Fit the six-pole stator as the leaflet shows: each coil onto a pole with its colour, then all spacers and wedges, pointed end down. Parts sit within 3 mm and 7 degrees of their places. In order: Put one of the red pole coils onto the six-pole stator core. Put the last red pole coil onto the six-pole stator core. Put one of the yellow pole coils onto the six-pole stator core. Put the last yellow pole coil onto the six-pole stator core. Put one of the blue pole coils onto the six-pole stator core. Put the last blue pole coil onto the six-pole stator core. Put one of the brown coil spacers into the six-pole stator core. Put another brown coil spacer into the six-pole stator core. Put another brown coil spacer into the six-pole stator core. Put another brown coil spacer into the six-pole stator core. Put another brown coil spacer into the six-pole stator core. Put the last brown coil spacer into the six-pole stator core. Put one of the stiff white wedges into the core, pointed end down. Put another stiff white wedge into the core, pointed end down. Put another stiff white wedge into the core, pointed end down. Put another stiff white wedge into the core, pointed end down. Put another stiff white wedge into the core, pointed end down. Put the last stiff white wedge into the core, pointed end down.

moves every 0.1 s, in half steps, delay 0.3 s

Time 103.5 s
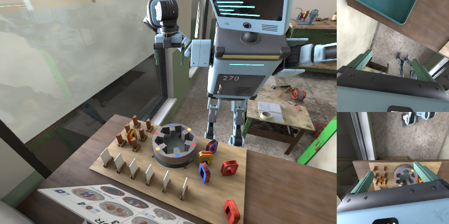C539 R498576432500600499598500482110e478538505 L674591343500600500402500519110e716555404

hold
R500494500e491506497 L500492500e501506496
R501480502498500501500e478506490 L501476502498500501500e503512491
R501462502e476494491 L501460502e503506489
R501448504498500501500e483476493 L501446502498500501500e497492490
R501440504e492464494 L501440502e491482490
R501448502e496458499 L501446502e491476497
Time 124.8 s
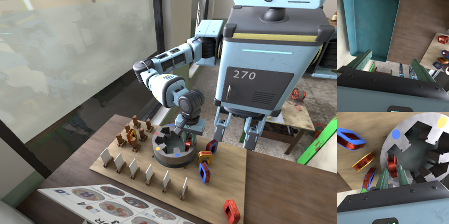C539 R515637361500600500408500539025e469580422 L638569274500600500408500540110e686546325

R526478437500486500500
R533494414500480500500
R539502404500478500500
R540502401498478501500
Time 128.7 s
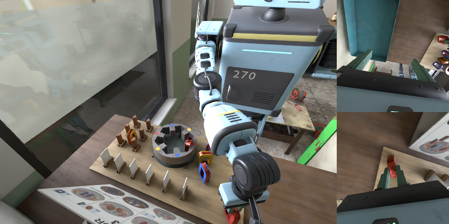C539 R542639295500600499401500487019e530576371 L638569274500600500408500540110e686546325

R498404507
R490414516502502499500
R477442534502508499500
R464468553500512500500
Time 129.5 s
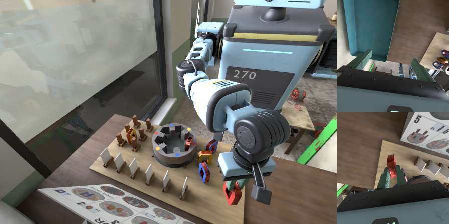C539 R537613304500600499400500493019e507565378 L638569274500600500408500540110e686546325

R441500590502520499500
R441500592502518499500
R441500592502518499500
R441500590502520499500
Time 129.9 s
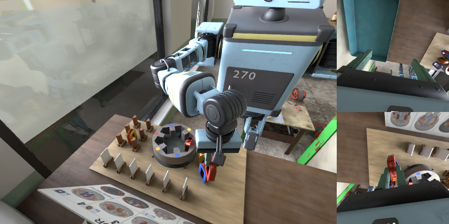C539 R524612323500600499400500507019e486568393 L638569274500600500408500540110e686546325

R441500590500520500500
R441500590500518500500
R441500592502518499500
R441500590502518499500
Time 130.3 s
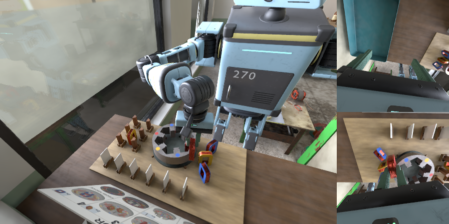C539 R512612342500600499402500520019e472569411 L638569274500600500408500540110e686546325

R444510583502518499500
R452522572500516500500
R466544551500510500500
R479564528
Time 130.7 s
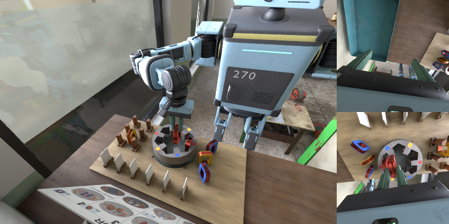C539 R499613361500600499406500533019e464569432 L638569274500600500408500540110e686546325

R487576512502502499500
R491576505e501518510
R494560502e501512504
R496540501
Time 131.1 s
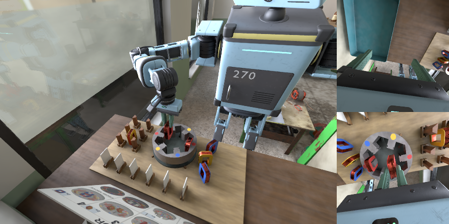C539 R492624371500600499408500539019e462573442 L638569274500600500408500540110e686546325

R498522501
R500506500
hold
hold
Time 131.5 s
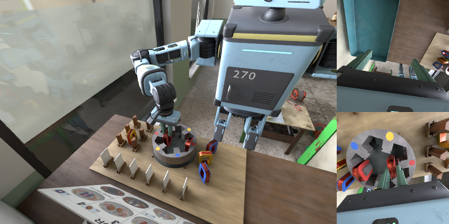C539 R491636371500600500408500540019e462575443 L638569274500600500408500540110e686546325

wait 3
R500500500
R498502501
R494506502
R492506502
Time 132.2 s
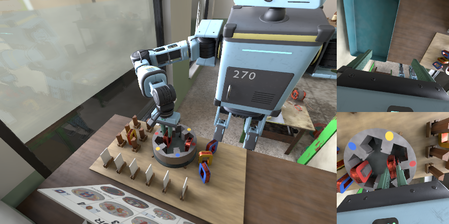C539 R491636371500600500408500540019e462575443 L638569274500600500408500540110e686546325

R493504504
R491500505
R490500503
R490500503
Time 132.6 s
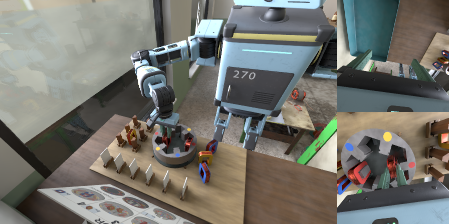C539 R490637372500600499408500540019e462576444 L638569274500600500408500540110e686546325

R490500503
R489500506
R489500506
R491500505
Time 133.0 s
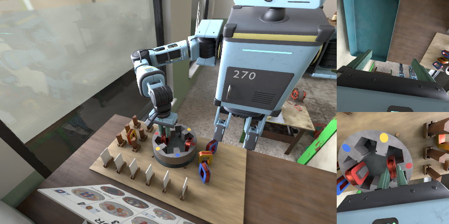C539 R488637372500600499408500540019e462575445 L638569274500600500408500540110e686546325

R490500503
R490500503
R491500505
R491500505
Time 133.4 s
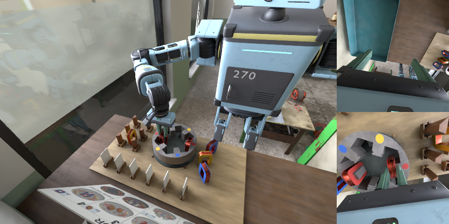C539 R486637373500600499408500540019e462575447 L638569274500600500408500540110e686546325

R491500505
R490500503
R492500502
hold
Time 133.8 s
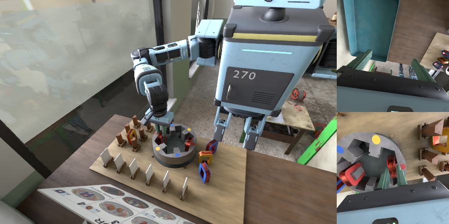C539 R484637374500600499408500540019e462575448 L638569274500600500408500540110e686546325

hold
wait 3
R498500501500500500510
R498500501500500500506
hold
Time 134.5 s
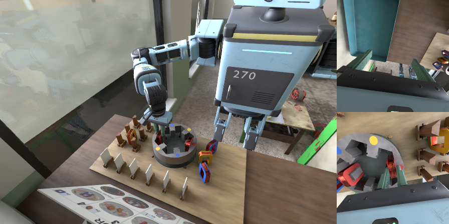C539 R483637375500600499408500540019e462574449 L638569274500600500408500540110e686546325

hold
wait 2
R500484500
R498466501
R484458503500498500500
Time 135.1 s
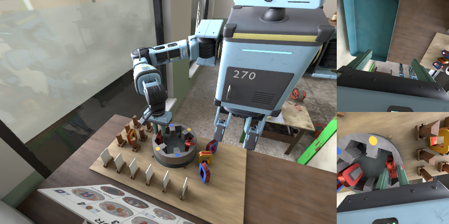C539 R483637375500600499408500540025e462574449 L638569274500600500408500540110e686546325

R466462505500496500500
R435478508500494500500
R412494513500492500503
R400502515500490500500
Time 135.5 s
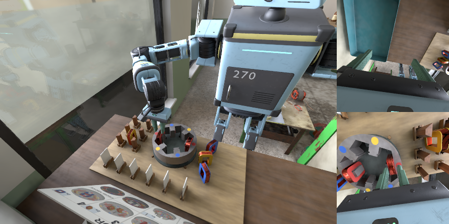C539 R480630375500600499408500539025e461572451 L638569274500600500408500540110e686546325

R397502514500490500500
R406506513500490500500
R420510511500492500500
R449516506501494502500
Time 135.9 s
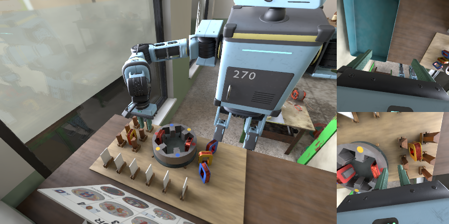C539 R462629378500600499406501533028e461570455 L638569274500600500408500540110e686546325

R475518502
R492514501
hold
hold
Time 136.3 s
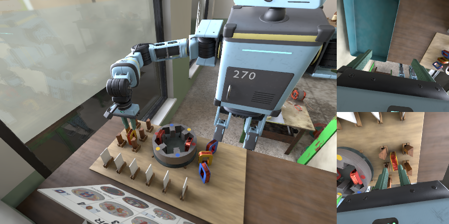C539 R447631380500600500404500528028e461571455 L638569274500600500408500540110e686546325

hold
hold
R501508502
R501516502
R500524500
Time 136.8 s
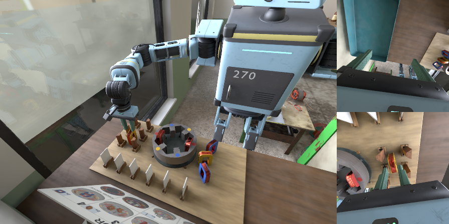C539 R446633380500600500404500528028e461571455 L638569274500600500408500540110e686546325

R500526500e499500498
R501522502
R500514500
R502508499
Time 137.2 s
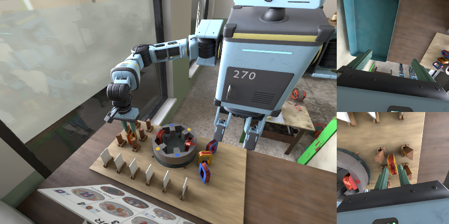C539 R447637380500600500404500528028e461572455 L638569274500600500408500540110e686546325

hold
hold
R500500500500500500482
hold
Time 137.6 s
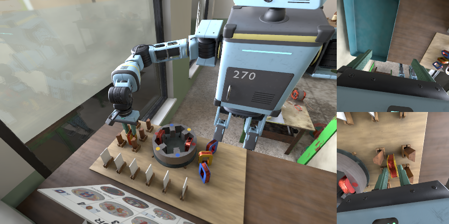C539 R447639380500600500404500528028e461572455 L638568274500600500408500540110e686546325

hold
hold
hold
hold
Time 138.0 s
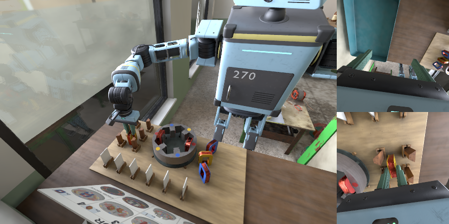C539 R447639380500600500404500528019e461572455 L638569274500600500408500540110e686546325

R500484500
R500464500
R499436498
R500414500
R506406498499496498500
R513412496500492500500
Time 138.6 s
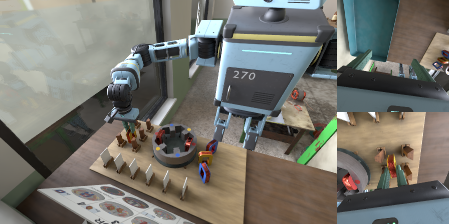C539 R447632380500600500404500528019e461570456 L638569274500600500408500540110e686546325

R536436487500480500500
R560460479500466500500
R581482472500456500500
R592492466500450500500e501498470
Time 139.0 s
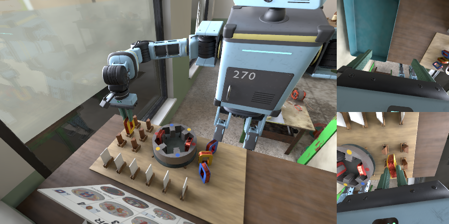C539 R450614379500600499402500520019e461567455 L638568274500600500408500540110e686546325

R597498467500446500500e502498460
R598498467499444498500
R599502468501446497500
R595500468500448500500
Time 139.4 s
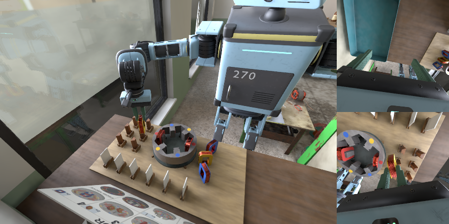C539 R469612372499600499401499484019e461566449 L638568274500600500408500540110e686545325

R579514473500456500500
R560534479499466498500
R533554485499480498500
R510568491500490500500
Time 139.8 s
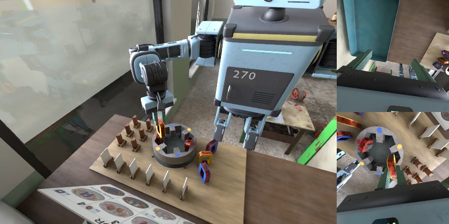C539 R489614366500600499414499449019e462569438 L638569274500600500408500540110e686546325

R498574494
R497568497
R497552497e503512501
R497534499
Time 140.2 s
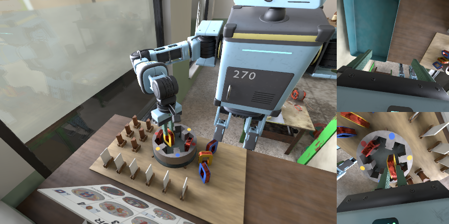C539 R493627363500600500420500440019e464574435 L638569274500600500408500540110e686546325

R497514499
hold
hold
hold
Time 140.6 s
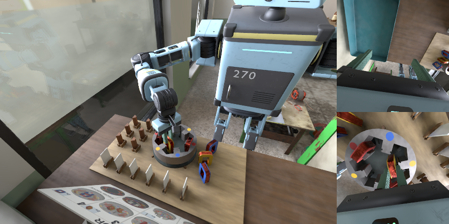C539 R492636363500600499420500440019e464577435 L638569274500600500408500540110e686546325

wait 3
R498500501
R497504499
R495506497
R495506497
R492504496
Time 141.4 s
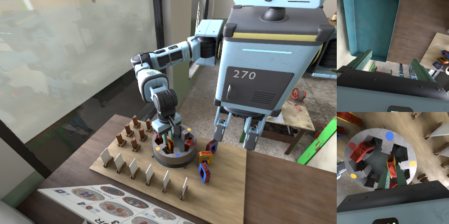C539 R492636363500600499420500440019e464577435 L638569274500600500408500540110e686546325

R492500494
R492498494
R492498494
R491498492
